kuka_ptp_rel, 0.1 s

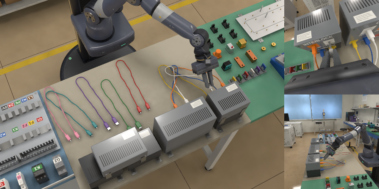R joints -29 47 52 -26 48 41, 707 271 127, 64 -2 -76, -2 -100 1, 13. Torso joints 356. Base. Camera 1267 -398 1503, -42 24 -88, 46 89 2

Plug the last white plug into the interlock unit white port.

GRIP(0.0)
